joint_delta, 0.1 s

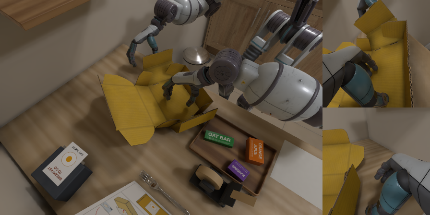R joints 21 29 -8 119 24 -58 56, 658 -209 832, 26 53 -81, 92 -38 5, 76, tips 21 10 153, 30 106 155, 6 106 154. L joints 57 41 -56 115 42 -60 -8, 627 50 815, 21 10 -97, -45 89 -1, 69, tips 30 -17 153, 32 -111 155, 6 -103 155. Torso joints 487. Base. Camera 901 369 1381, -28 -48 -84, -86 50 0

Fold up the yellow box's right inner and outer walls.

R560571471402754562364520t500489500i500511500m500511500 L516476526527483393621521t494515500i498496499m500489500 T501 B500500500
